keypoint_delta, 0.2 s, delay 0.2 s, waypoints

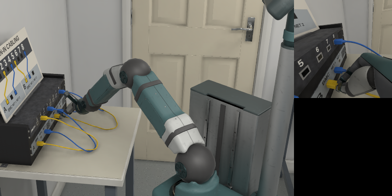R -344 893 1642, -74 66 9, 16 5 99, 0, tips 13 43 124, 17 52 126, 6 45 63. Base. Camera 949, 1 44 90, 100 -1 0

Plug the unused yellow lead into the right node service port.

R490501499499498501499498501t503511496i502485494m500500501 B500500501
